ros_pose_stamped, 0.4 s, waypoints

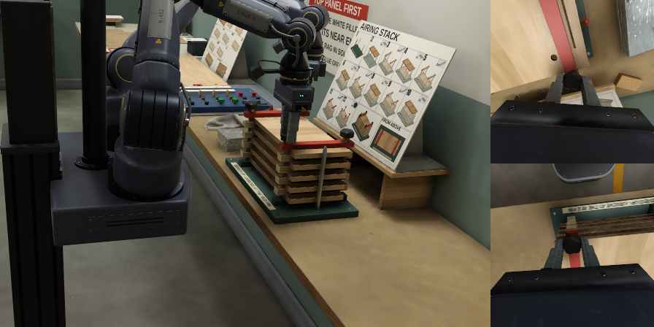R 386 -123 192, 0 1 -100, 2 100 1, 30. L 537 124 194, 0 0 -100, 37 93 0, 30. Base. Camera -149 -1287 606, 33 87 -36, 94 -32 8
right_pose: {position: {x: 0.3861, y: -0.1235, z: 0.1918}, orientation: {x: 0.010, y: 1.000, z: 0.003, w: 0.001}}
right_gripper: {position: 0.0297}
left_pose: {position: {x: 0.5375, y: 0.1243, z: 0.1939}, orientation: {x: 0.187, y: 0.982, z: 0.000, w: 0.000}}
left_gripper: {position: 0.0296}
base: {forward: 0.0000, left: 0.0000, turn_left: 0.000}

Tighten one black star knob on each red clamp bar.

right_pose: {position: {x: 0.3869, y: -0.1237, z: 0.1913}, orientation: {x: 0.143, y: 0.990, z: 0.002, w: 0.000}}
right_gripper: {position: 0.0417}
left_pose: {position: {x: 0.5374, y: 0.1243, z: 0.1920}, orientation: {x: 0.208, y: 0.978, z: -0.001, w: 0.000}}
left_gripper: {position: 0.0416}
base: {forward: -0.0001, left: 0.0001, turn_left: 0.000}
